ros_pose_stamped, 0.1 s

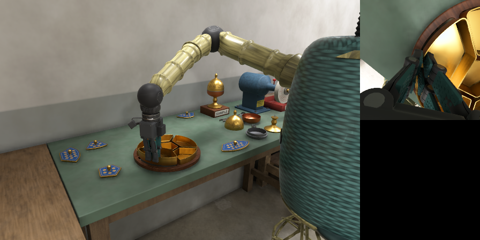R 620 8 57, 1 -1 -100, -2 -100 1, 5. Base. Camera 219 733 499, 35 -87 -34, -93 -37 -1
pose: {position: {x: 0.6200, y: 0.0080, z: 0.0568}, orientation: {x: 1.000, y: -0.011, z: 0.004, w: 0.004}}
gripper: {position: 0.0052}
base: {forward: 0.0000, left: 0.0000, turn_left: 0.000}

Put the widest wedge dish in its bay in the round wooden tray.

pose: {position: {x: 0.6199, y: 0.0087, z: 0.0491}, orientation: {x: 1.000, y: -0.011, z: 0.004, w: 0.005}}
gripper: {position: 0.0000}
